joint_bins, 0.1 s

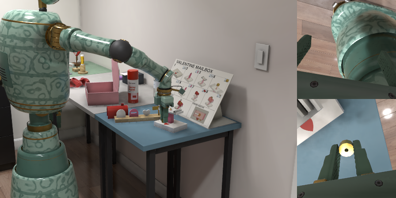R joints 87 70 -111 84 109 -71 47, 438 -487 856, 1 0 -100, -21 -98 0, 23. L joints -34 6 -21 121 21 -99 51, 140 158 703, 0 0 -100, 0 -100 0, 110. Torso joints 358. Base. Camera -628 -1951 1484, 53 80 -28, 83 -55 0

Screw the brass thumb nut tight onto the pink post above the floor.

132 125 131 127 133 119 121 0 128 128 128 128 128 128 128 255 128 128 128 128
